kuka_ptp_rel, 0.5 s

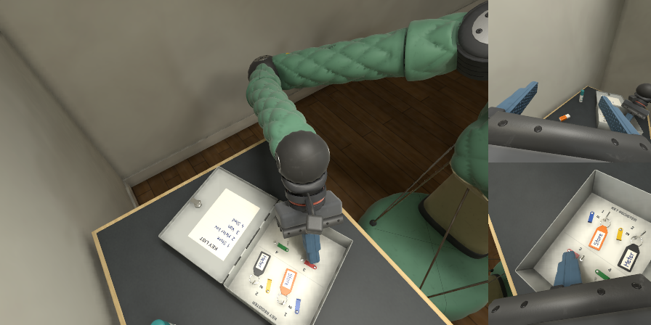R joints 50 52 -45 131 -99 80 -4, 617 -136 25, 17 52 -84, 95 -32 0, 0. L joints 47 50 -18 120 -93 47 -12, 753 225 318, 59 -81 -7, -81 -58 -13, 110. Torso joints 467. Camera 786 -56 576, -26 -51 -82, -84 53 -6

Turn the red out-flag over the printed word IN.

R: PTP_REL {A1 -1.23, A2 5.44, A3 7.15, A4 3.30, A5 7.62, A6 -4.39, A7 -1.05}
L: PTP_REL {A1 0.05, A2 -0.02, A3 -0.03, A4 0.00, A5 -0.05, A6 0.01, A7 0.06}
